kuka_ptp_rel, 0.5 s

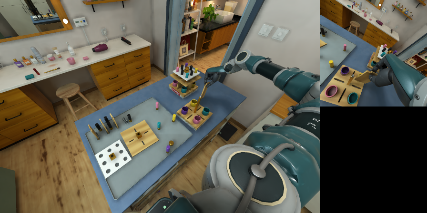R joints 83 103 -93 74 127 -52 -40, 416 -638 256, 3 16 -99, 100 -2 3, 0, tips 15 38 124, 17 53 126, 6 45 63, -10 43 56, -22 42 50. Torso joints 854. Base. Head -39 48. Camera 154 -58 713, 50 -42 -76, -63 -78 1

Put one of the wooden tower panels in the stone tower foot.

PTP_REL {A1 -4.28, A2 -2.57, A3 -8.93, A4 -2.32, A5 14.03, A6 8.06, A7 -12.93}
GRIP(0.1)
